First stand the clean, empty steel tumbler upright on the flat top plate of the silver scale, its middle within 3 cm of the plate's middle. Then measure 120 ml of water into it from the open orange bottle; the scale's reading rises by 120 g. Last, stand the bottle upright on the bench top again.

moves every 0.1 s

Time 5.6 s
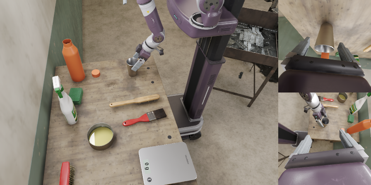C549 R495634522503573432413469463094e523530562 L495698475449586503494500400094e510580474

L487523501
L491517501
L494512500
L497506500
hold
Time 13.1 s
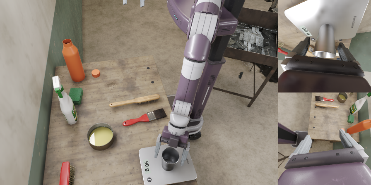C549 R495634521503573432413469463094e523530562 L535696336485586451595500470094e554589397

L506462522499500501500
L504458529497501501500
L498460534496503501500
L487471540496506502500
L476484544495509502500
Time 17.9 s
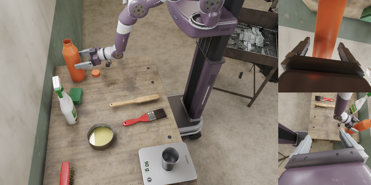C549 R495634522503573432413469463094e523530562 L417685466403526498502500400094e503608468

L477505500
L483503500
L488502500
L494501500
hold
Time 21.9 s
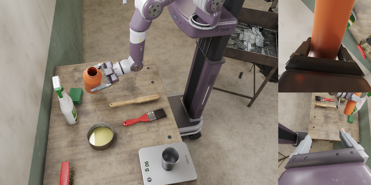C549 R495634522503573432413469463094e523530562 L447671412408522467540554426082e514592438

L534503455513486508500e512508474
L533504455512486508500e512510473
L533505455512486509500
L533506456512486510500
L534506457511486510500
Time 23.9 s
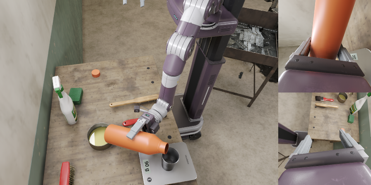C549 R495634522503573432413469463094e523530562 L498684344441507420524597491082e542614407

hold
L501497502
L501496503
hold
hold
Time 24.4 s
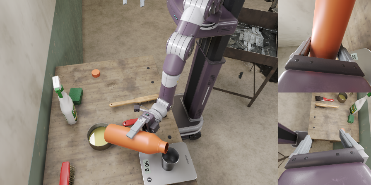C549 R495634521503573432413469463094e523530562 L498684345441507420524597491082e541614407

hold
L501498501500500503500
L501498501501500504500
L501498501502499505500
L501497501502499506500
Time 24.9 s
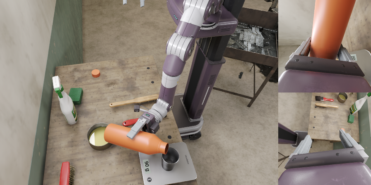C549 R495634521503573432413469463094e523530562 L498684344441506420520598492082e541615408

L501496501502499507500
L502495501502499507500
L502494501502499506500
L501494501502499505500
L501493501502500504500
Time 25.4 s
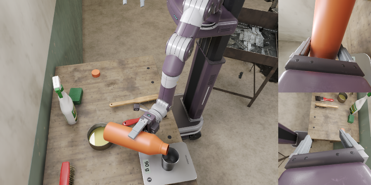C549 R495634521503573432413469463094e523530562 L498683344442503419510599496082e541615408

L501494501501500503500
L501494501500500503500
L501494501500500503500
L501494501501500503500
L501495501
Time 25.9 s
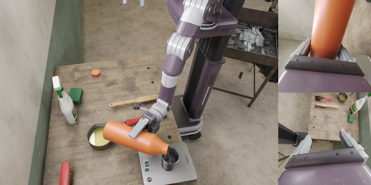C549 R495634521503573432413469463094e523530562 L498681344442501419505600498082e541614408

L501495501501500502500
L501495501501500503500
L501494501
L501495502500500503500
L501495502500500502500
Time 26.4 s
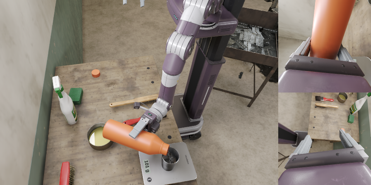C549 R495634521503573432413469463094e523530562 L498680344442501419502600499082e541613408

hold
L501497501
hold
hold
hold
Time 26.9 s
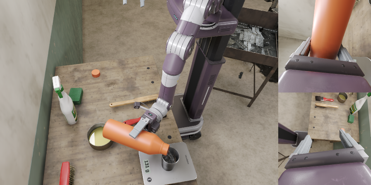C549 R495634521503573432413469463094e523530562 L498679344442500419501600500082e541613408

hold
hold
hold
hold
hold
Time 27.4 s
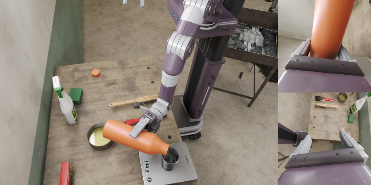C549 R495634522503573432413469463094e523530562 L498679344442500419501600499082e541613408

hold
hold
hold
hold
hold
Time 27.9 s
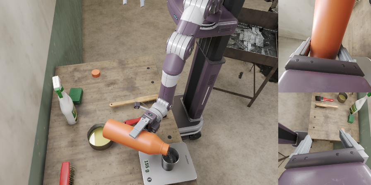C549 R495634522503573432413469463094e523530562 L498679344442500419501600499082e541613408

hold
hold
hold
hold
hold
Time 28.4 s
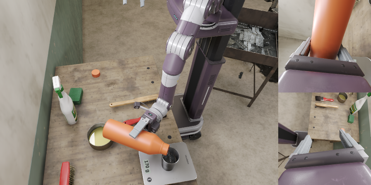C549 R495634522503573432413469463094e523530562 L498679344442500419501600499082e541613408

hold
hold
hold
hold
hold
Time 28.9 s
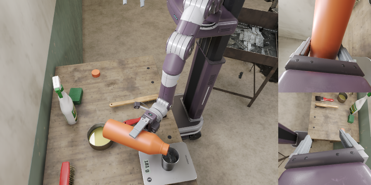C549 R495634522503573432413469463094e523530562 L498679344442500419501600499082e541613408

hold
hold
hold
hold
hold
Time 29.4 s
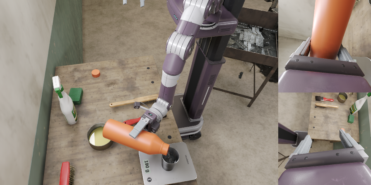C549 R495634522503573432413469463094e523530562 L498679344442500419501600499082e541613408

hold
hold
hold
hold
hold
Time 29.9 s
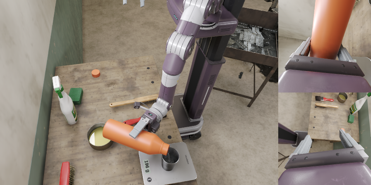C549 R495634522503573432413469463094e523530562 L498679344442500419501600499082e541613408

hold
hold
hold
hold
L501498501500500500500
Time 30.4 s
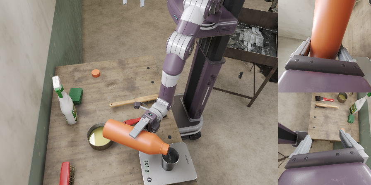C549 R495634522503573432413469463094e523530562 L498679344442500419501600499082e541613408

L501500502499500499500
L500504502498500495500
L500508502496500491500
L501507501495500489500
L501504502495500488500
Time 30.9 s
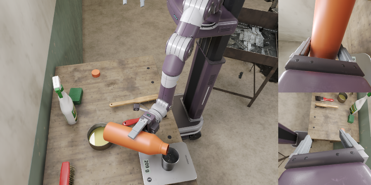C549 R495634522503573432413469463094e523530562 L498683344442503419513599495082e541615408

L499497504495501488500
L496492509495502489500
L490488516494504489500
L483487525494506489500
L476486534494509489500
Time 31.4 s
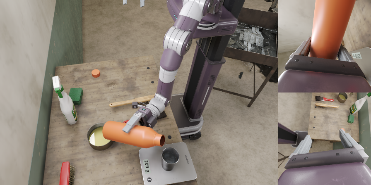C549 R495634521503573432413469463094e523530562 L494680350439509421535592484082e538608410

L470486542493512489500
L467487546492513489500
L466488548492514490500
L465488549492514491500
L465489549492515491500
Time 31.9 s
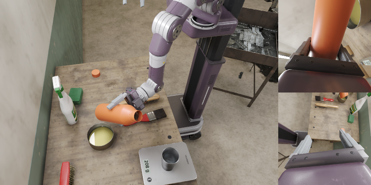C549 R495634522503573432413469463094e523530562 L477675373426514435548580463082e528599419

L466490549491515491500
L466491549490515491500
L466492550490514492500
L466492549490514492500
L467493550489515493500
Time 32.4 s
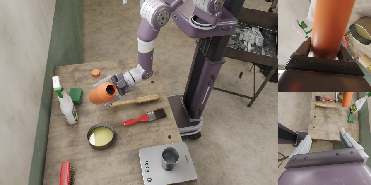C549 R495634522503573432413469463094e523530562 L458671397414519452548562438082e518593431

L467493549489515493500
L467495549489514494500
L467495549488514494500
L468496549488514495500
L468496548488513496500
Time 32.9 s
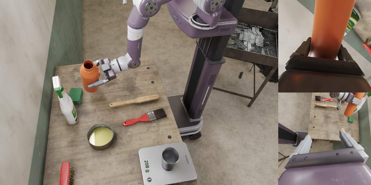C549 R495634522503573432413469463094e523530562 L440670422407522470536540416082e510591445

L469498548488513496500
L468498548487513496500
L469499548487512497500
L469499548487512498500
L470499547488512498500
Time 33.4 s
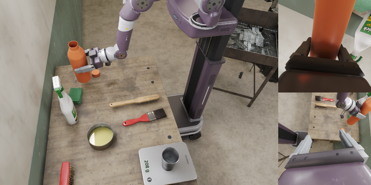C549 R495634522503573432413469463094e523530562 L423670446404523486518516403082e505594459

L470498545489511499500
L474497540491509499500
L479498534493508500500
L485503524496506500500
L491511515498504500500
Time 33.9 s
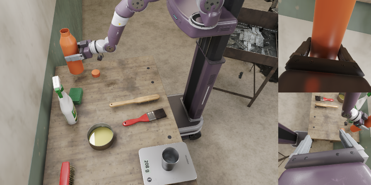C549 R495634522503573432413469463094e524530562 L409671465403523498503501400082e502599468

L497518507
L500522502
L502523499
L502520498
L502516498
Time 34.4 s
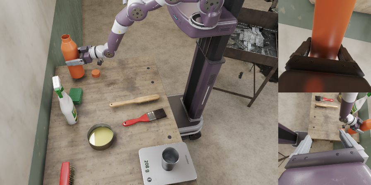C549 R495634522503573432413469463094e524530562 L408682468403523499501500400082e502611469

L502512498
L502507498
L503504499
L502500500
hold
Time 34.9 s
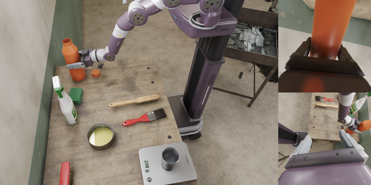C549 R495634522503573432413469463094e523530562 L408687467403523499501500400082e503616469

hold
hold
L501500500500500499512
hold
hold
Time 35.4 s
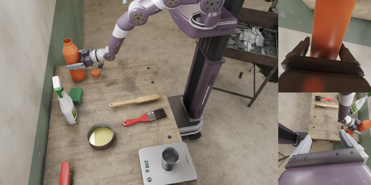C549 R495634522503573432413469463094e523530562 L408687467403524499501500400094e503616469

hold
L503499499
L510497499
L519494499
L531490500
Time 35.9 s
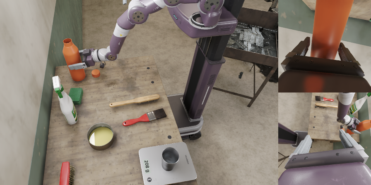C549 R495634522503573432413469463094e523530562 L411686467403524499501500400094e503613469

L541487500
Re500500500 L548483500e503469500
Re501500500 L550480500e504468500
L547478500
L542477500
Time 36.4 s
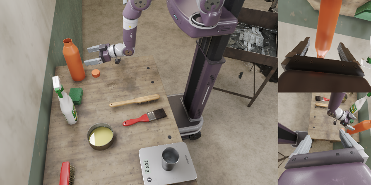C549 R495634522503573432413469463094e524530562 L435677468403525499501500400094e505596469

L531481500
L520486500
L510493500
L504496499
hold
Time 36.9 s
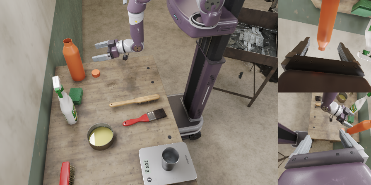C549 R495634522503573432413469463094e524530562 L444672468403524499501501400094e507590469

L501499500
hold
hold
L501499499
L502500499
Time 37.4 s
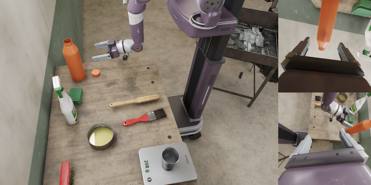C549 R495634522503573432413469463094e524530562 L444672468403524499501501400094e507590469

hold
hold
hold
hold
hold
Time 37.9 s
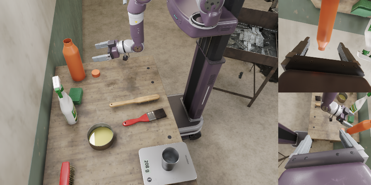C549 R495634522503573432413469463094e524530562 L444672467403524499501501400094e507590468

hold
hold
hold
hold
hold
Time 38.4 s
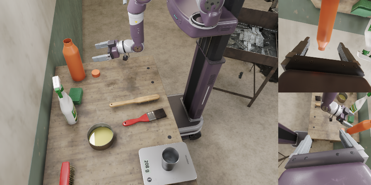C549 R495634522503573432413469463094e524530562 L444672467403524499501501400094e507590468

hold
hold
hold
hold
hold
